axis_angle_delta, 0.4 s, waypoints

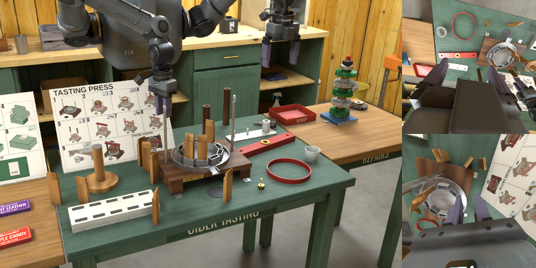R 347 -27 988, 1 0 -100, -92 -38 -1, 30. L 518 315 1175, 0 0 -100, 0 -100 0, 94. Base. Camera 1594 -433 1518, -83 36 -42, 40 92 1

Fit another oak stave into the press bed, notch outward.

right position: -2.2 -6.1 -3.4; rotation: -0.01 0.01 1.00 34.9
left position: 0.0 0.0 0.0; rotation: 0.89 0.46 0.02 0.1
